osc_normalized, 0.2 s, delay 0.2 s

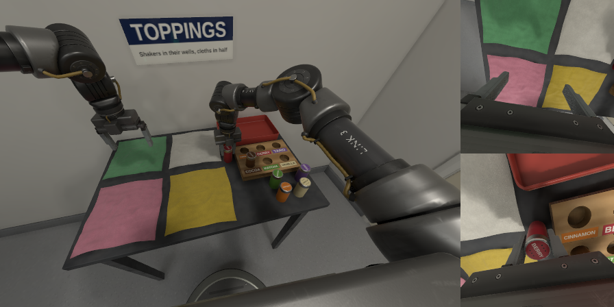R 634 -77 56, 0 0 -100, 7 -100 0, 41. L 574 267 205, 0 0 -100, 0 -100 0, 110. Base. Head -9 46. Camera 130 -12 568, 69 -11 -72, -15 -99 0

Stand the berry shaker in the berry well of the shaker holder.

[0.021, -0.161, 0.145, 0.000, 0.000, 0.000, 0.43, 0.000, 0.000, 0.000, 0.000, 0.000, 0.000, -1.00, 0.000, 0.000, 0.000, 0.000, 0.000]
